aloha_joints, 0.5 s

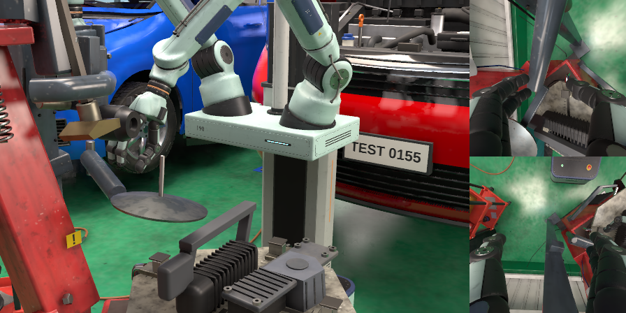R joints -3 27 5 84 -49 88 -101, 617 -252 1103, 0 0 -100, 0 100 0, 152, tips 0 -92 177, 15 90 178, -15 90 178. L joints -23 42 0 106 -76 28 79, 670 6 941, 48 -9 -87, -87 -11 -47, 68, tips 0 46 177, 15 -44 178, -15 -44 178. Torso joints 513. Camera 1552 1005 1337, -76 -58 -28, -60 80 0
[-0.410, 0.733, -0.006, 1.850, -1.328, 0.491, 1.372, 0.44, 0.000, 0.046, 0.177, 0.015, -0.044, 0.178, -0.015, -0.044, 0.178, -0.058, 0.468, 0.083, 1.458, -0.849, 1.532, -1.758, 1.00, 0.000, -0.092, 0.177, 0.015, 0.090, 0.178, -0.015, 0.090, 0.178, 0.513]

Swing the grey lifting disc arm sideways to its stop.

[-0.376, 0.842, -0.046, 1.765, -1.481, 0.291, 1.303, 0.45, 0.000, 0.046, 0.177, 0.015, -0.044, 0.178, -0.015, -0.044, 0.178, -0.058, 0.469, 0.083, 1.456, -0.850, 1.534, -1.759, 1.00, 0.000, -0.092, 0.177, 0.015, 0.090, 0.178, -0.015, 0.090, 0.178, 0.512]
